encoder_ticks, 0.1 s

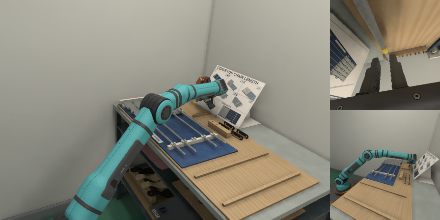R joints -42 44 53 50 71 -83, 740 824 68, -30 71 -64, -92 -39 0, 17. Camera 266 -774 705, 14 90 -40, 99 -13 7
1573,2549,2646,2620,2858,1100,17

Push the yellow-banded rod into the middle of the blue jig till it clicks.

1573,2551,2662,2625,2847,1085,17
